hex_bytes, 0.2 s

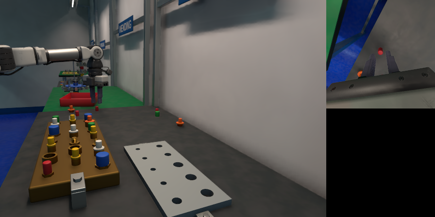R -313 205 1004, 1 100 0, 93 -1 -36, 27. Base. Camera 256, 1 23 97, 100 -3 0

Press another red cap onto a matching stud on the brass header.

7FB7FE8EB800800800C0A800800800
